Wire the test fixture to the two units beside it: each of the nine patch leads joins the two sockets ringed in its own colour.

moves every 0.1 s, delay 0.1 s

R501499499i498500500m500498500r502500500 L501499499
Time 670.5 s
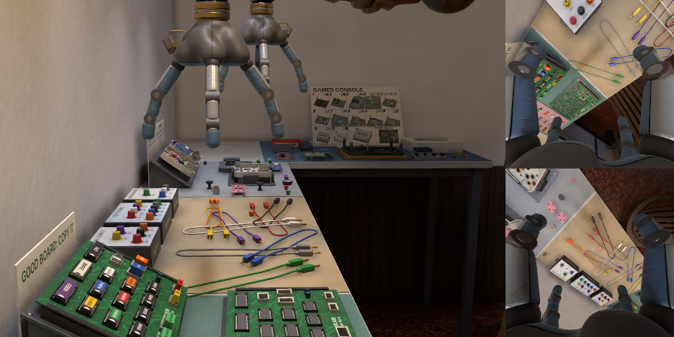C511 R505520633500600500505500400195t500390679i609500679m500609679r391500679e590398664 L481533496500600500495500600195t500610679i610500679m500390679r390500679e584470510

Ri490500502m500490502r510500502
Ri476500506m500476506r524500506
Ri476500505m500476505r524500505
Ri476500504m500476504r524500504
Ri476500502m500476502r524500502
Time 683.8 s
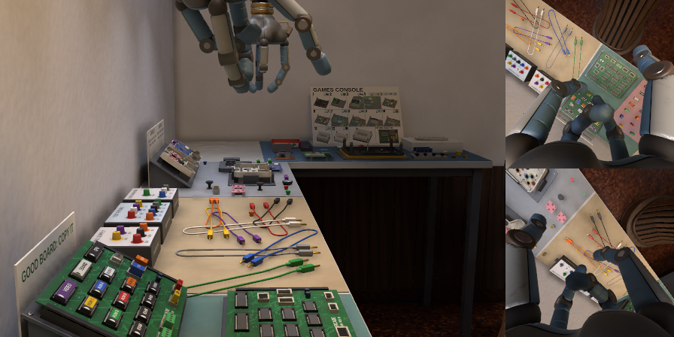C511 R505520632500600500505500400065t500390679i522500679m500474613r478500679e591398664 L494509452520593531597486480064t500610679i520500679m500526614r480500679e551443352

L502499497
hold
hold
hold
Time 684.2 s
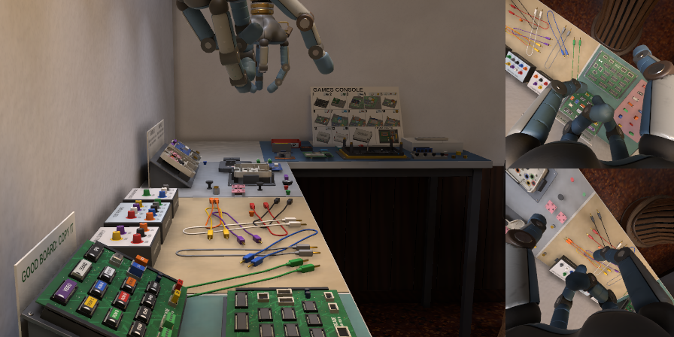C511 R505520632500600500505500400065t500390679i522500679m500474613r478500679e591398664 L495509451520593531597485480064t500610679i520500679m500526614r480500679e551443352

hold
R501499497 L501500497 B500499500
R502499496 L501499496 B500497500
R502499495 L502499496 B500496500
R502499495 L502499495 B500495500
R501499494 L502500494 B500495500
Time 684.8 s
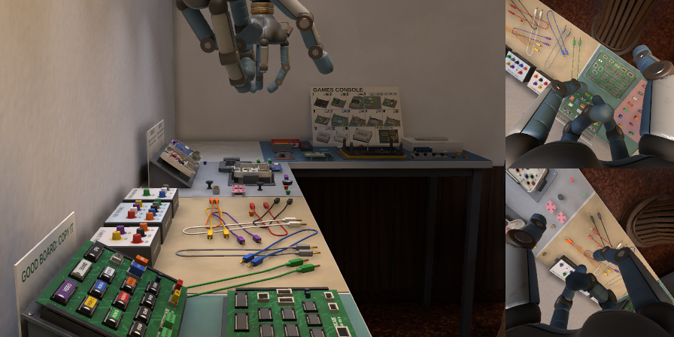C511 R505520632500600500505500400065t500390679i522500679m500474613r478500679e590398666 L495509451520593531597485480064t500610679i520500679m500526614r480500679e552443353

R501499493 L502500492 B500493500
R502499491 L502500491 B500492500
R502499490 L502499490 B500491500
R502499490 L502499490 B500491500
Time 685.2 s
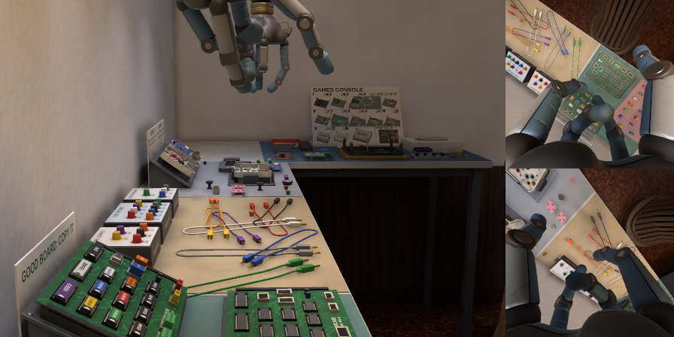C511 R505520632500600500505500400065t500390679i522500679m500474613r478500679e589399669 L495509451520593531597486480064t500610679i520500679m500526614r480500679e554443354

R502499488 L502499489 B500490500
R502499487 L502500487 B500489500
R502499487 L502500486 B500488500
R502499487 L502499487 B500487500
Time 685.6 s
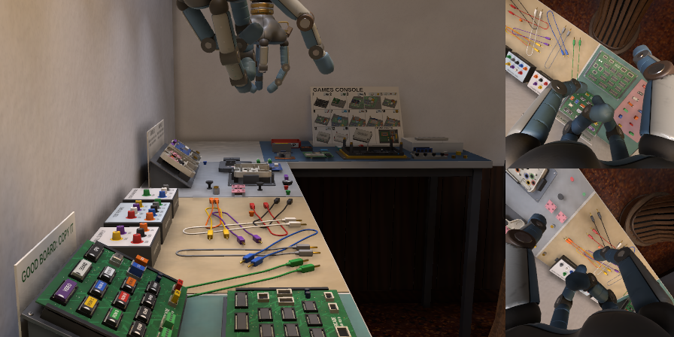C511 R505520632500600500505500400065t500390679i522500679m500474613r478500679e587399673 L495509451520593531597486480064t500610679i520500679m500526614r480500679e556442357

R502499486 L502499487 B500486500
R502499486e490500498 L502499486e503494495 B500485500
R502499485 L502500485 B500485500
R502499484 L502500484 B500485500
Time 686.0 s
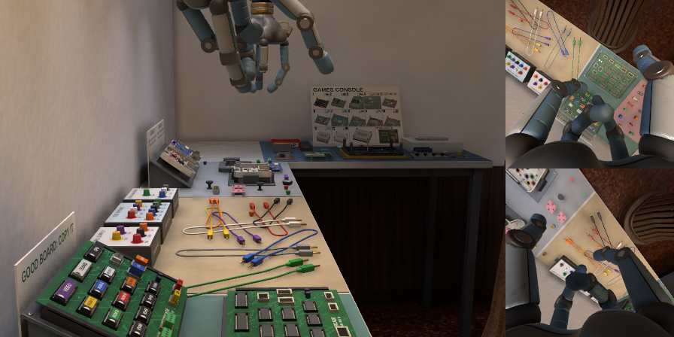C511 R505520632500600500505500400065t500390679i522500679m500474613r478500679e584400679 L495509451521593531597485480064t500610679i520500679m500526614r480500679e559441361

R503499483 L502499483 B500485500
R503499483 L502499483 B500484500
R502499483 L502499483 B500483500
R502499483 L503499483 B500483500
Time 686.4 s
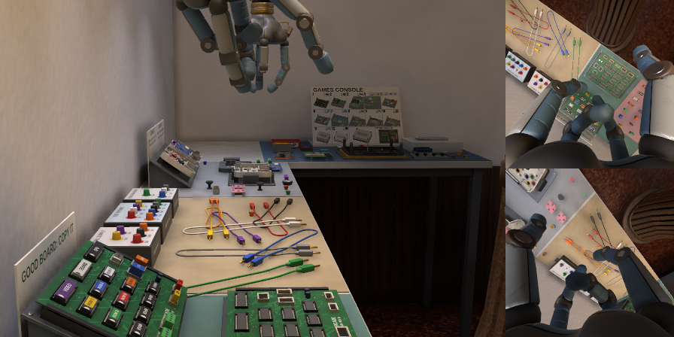C511 R505520632500600500505500400065t500390679i522500679m500474613r478500679e581401686 L494509451520593531597486480064t500610679i520500679m500526614r480500679e563440365

R502499484 L502499484 B500484500
R502499483 L502500483 B500484500
R502499482 L502500482 B500483500
R502499482 L503500483 B500483500
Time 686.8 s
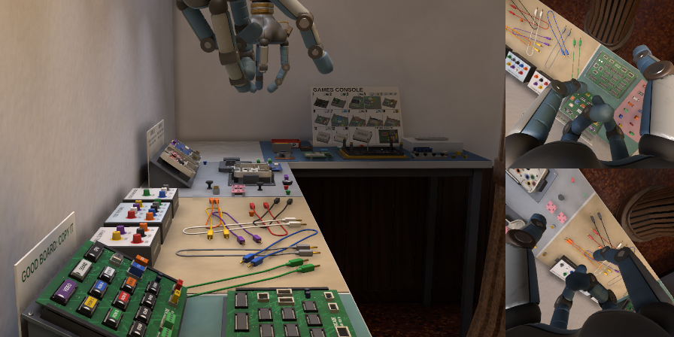C511 R505520632500600500505500400065t500390679i522500679m500474613r478500679e577403692 L494509451520593531597486480064t500610679i520500679m500526614r480500679e567439370

R503499484 L503499484e503494496 B500483500
R503500485 L502499484 B500484500
R502500485 L502500484499500500500 B500484500
R502499484e487502496 L502500484 B500485500
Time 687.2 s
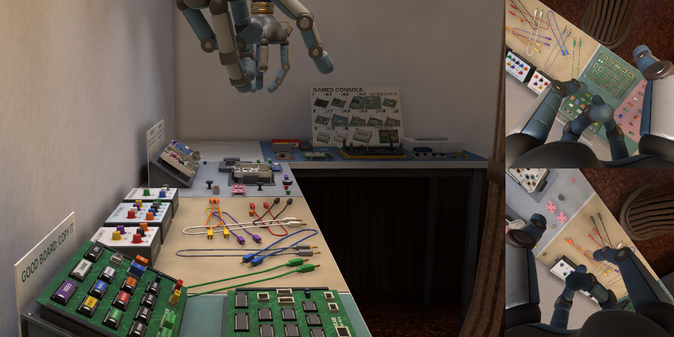C511 R505520633500600500505500400065t500390679i522500679m500474613r478500679e574405697 L494509451520593531597486479064t500610679i520500679m500526614r480500679e569438374

R502499484 L502499484 B500485500
R502499484 L502499485 B500485500
R502499485 L502500486 B500486500
R502499487 L502500487 B500487500
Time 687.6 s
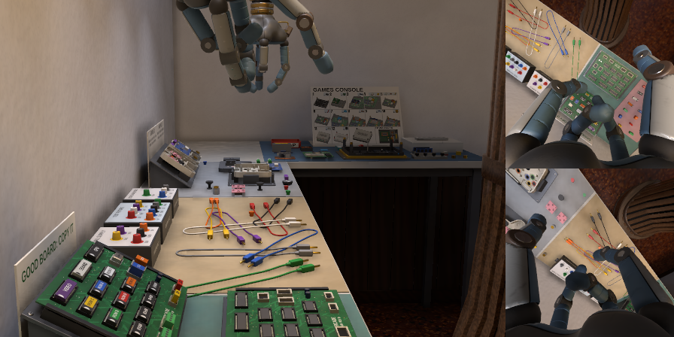C511 R505520632500600500505500400065t500390679i522500679m500474613r478500679e569407704 L494509451521593531597485480064t500610679i520500679m500526614r480500679e572437380

R502500488 L502499487 B500488500
R502499488 L502499488 B500488500
R502499489 L502499489 B500489500
R502499490 L502500490 B500490500
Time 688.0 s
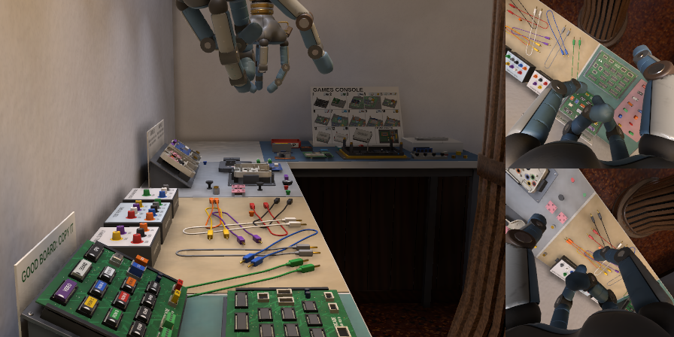C511 R505520633500600500505500400065t500390679i522500679m500474613r478500679e565408708 L494509451521593530597485480064t500610679i520500679m500526614r480500679e574436384

R502500491 L502500491 B500491500
R502500491 L502499491 B500491500
R502499492 L502499493 B500492500
R501499494 L502500495 B500494500
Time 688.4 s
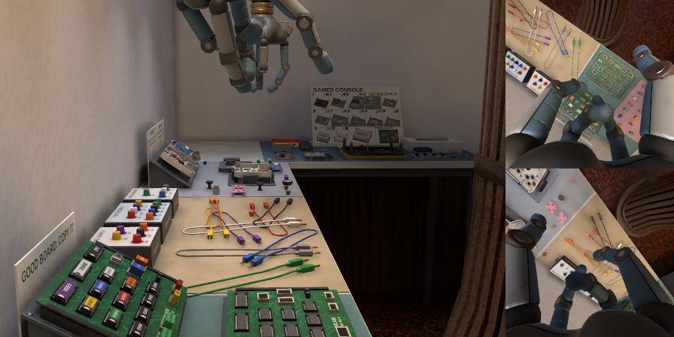C511 R505520633500600500505500400065t500390679i522500679m500474613r478500679e563410710 L494509451521593530597485480064t500610679i520500679m500526614r480500679e576436387

R501499495 L502500495e498496499 B500495500
R502499496 L501499495 B500496500
R502499497 L501499497 B500497500
L502499498
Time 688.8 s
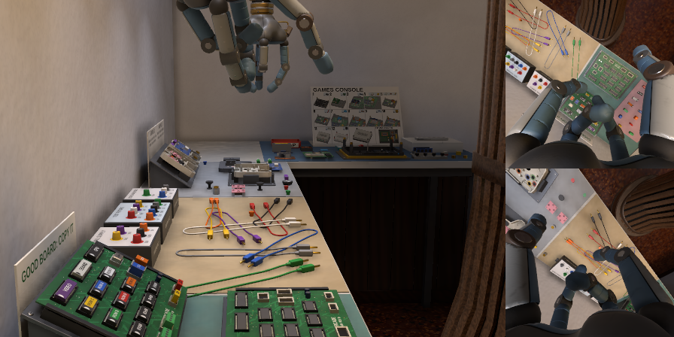C511 R505520633500600500505500400065t500390679i522500679m500474613r478500679e562411712 L494509452521593530597485480064t500610679i520500679m500526614r480500679e576434389

R501499499
hold
hold
L501500500
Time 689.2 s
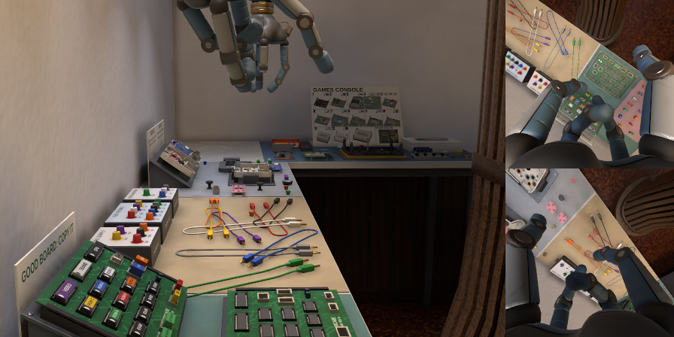C511 R505520633500600500505500400065t500390679i522500679m500474613r478500679e562411712 L495509451521593530597485480064t500610679i520500679m500526614r480500679e576434389

R501500500
hold
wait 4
R501499500
Re498502500 Le497502500
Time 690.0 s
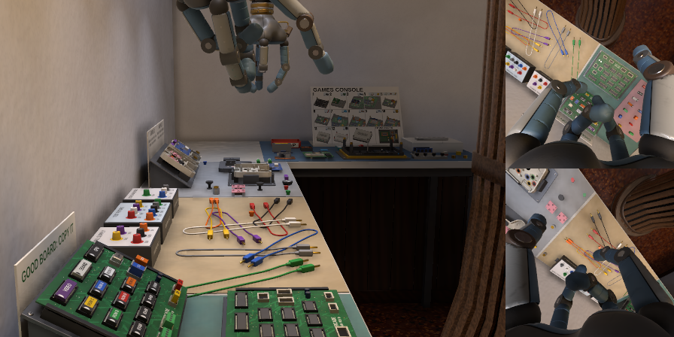C511 R505520633500600500505500400065t500390679i522500679m500474613r478500679e562411712 L495509451521593530597485480064t500610679i520500679m500526614r480500679e576435389

hold
Re498503500 Le497504500
Re498503500 L501498500e497504500
Re498504500 Le497505499
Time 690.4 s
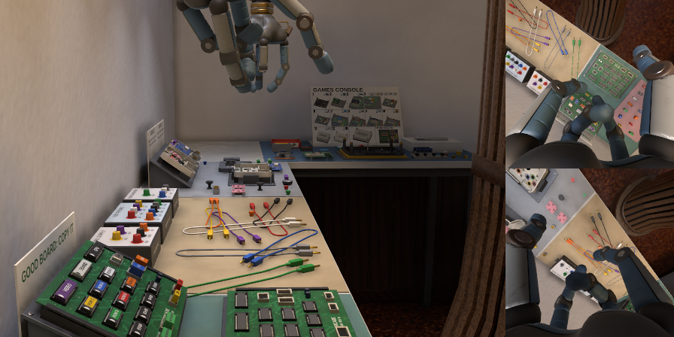C511 R505520633500600500505500400065t500390679i522500679m500474613r478500679e562411712 L494509451521593530597485480064t500610679i520500679m500526614r480500679e576435388

Re498503500 Le496505499
R502499500e499504500 Le496506499
Re499504500 Le496506499
Re499505500 Le497507499
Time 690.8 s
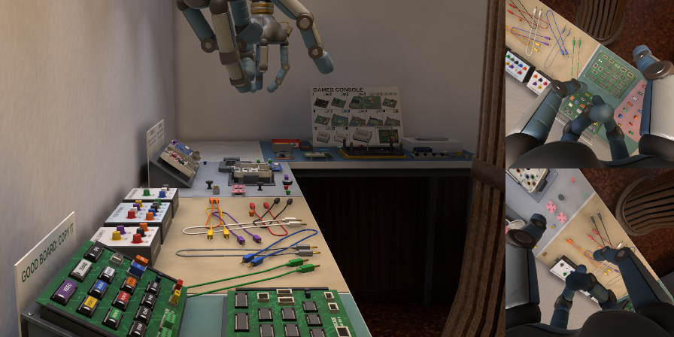C511 R505520633500600500505500400065t500390679i522500679m500474613r478500679e562413713 L495509451521593530597485480064t500610679i520500679m500526614r480500679e576438387

R501499500e499505500 Le496507499
Re498506500 Le496507499
Re499506500 Le496508499
Re499506500 Le496509499
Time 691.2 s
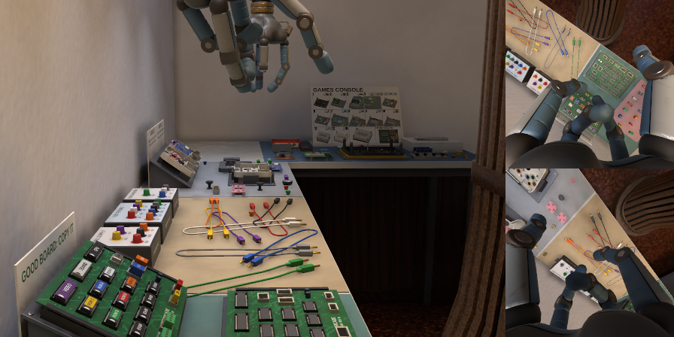C511 R505520633500600500505500400065t500390679i522500679m500474613r478500679e563415713 L495509451521593530597485480064t500610679i520500679m500526614r480500679e575442386

Re499506500 Le496509498
Re499507500 Le496510498
Re499507500 L501498500e495510498
Re499507500 Le495510499
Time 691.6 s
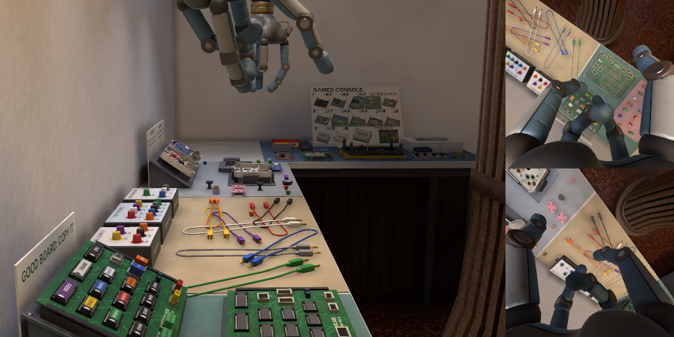C511 R505520633500600500505500400065t500390679i522500679m500474613r478500679e563418714 L495509451520593530597485480064t500610679i520500679m500526614r480500679e575446385

Re500507500 Le496510499
Re500507500 Le496509499
Re500508500 Le495509499
Re500508500 Le495510499
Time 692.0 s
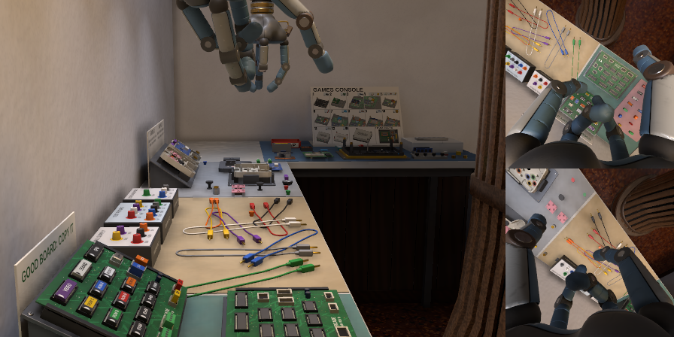C511 R505520633500600500505500400065t500390679i522500679m500474613r478500679e564421714 L495508451520593530597485480064t500610679i520500679m500526614r480500679e574450384

Re500508500 Le495510499
Re500508499 Le495510499
Re500508499 Le495511499
Re501509499 Le495511499
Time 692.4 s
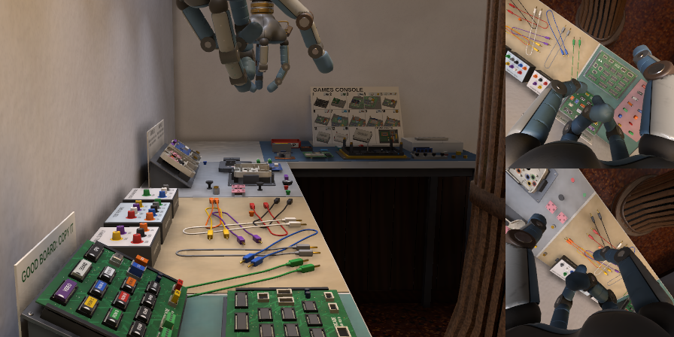C511 R505520633500600500505500400065t500390679i522500679m500474613r478500679e566424714 L494508451520593530597485480064t500610679i520500679m500526614r480500679e573454384

Re501509499 Le495510500
Re500508499 Le495510500
Re500508499 Le495509500
Re501508499 Le495509500
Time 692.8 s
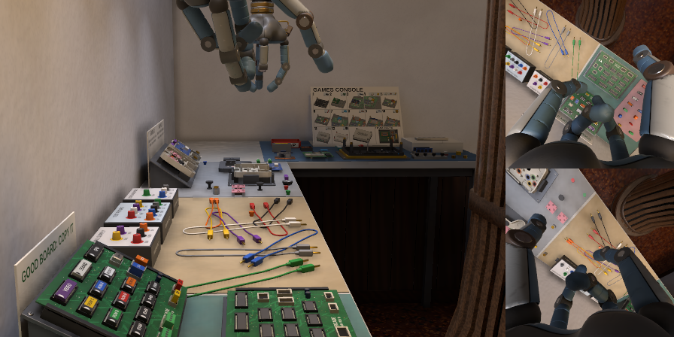C511 R505520633500600500505500400065t500390679i522500679m500474613r478500679e567427714 L494508451520593530597485480064t500610679i520500679m500526614r480500679e572458383

Re501509499 Le495509500
Re501509499 Le495509500
Re501509498 Le495509500
Re501509498 Le495510500
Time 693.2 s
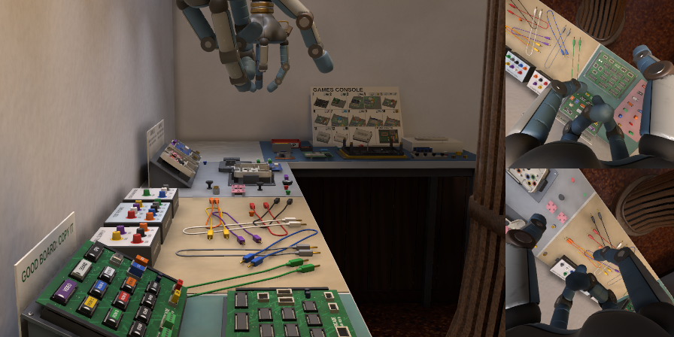C511 R505520633500600500505500400065t500390679i522500679m500474613r478500679e569431714 L494508451520593530597485480064t500610679i520500679m500526614r480500679e571462383

Re501510498 Le495510501
Re501510498 Le495509501
Re501510498 Le495509501
Re501511498 Le495510501
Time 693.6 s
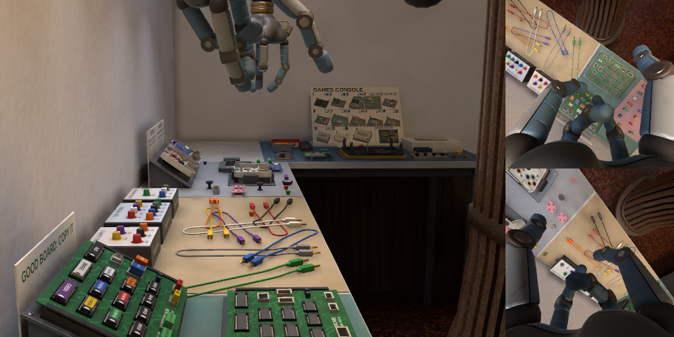C511 R505520633500600500505500400065t500390679i522500679m500474613r478500679e570435713 L494508451520593530597485480064t500610679i520500679m500526614r480500679e570466383

Re501511498 Le495509501
Re501510498 L501500500e495509501
Re501510498 Le495509501
Re501510497 Le495508502
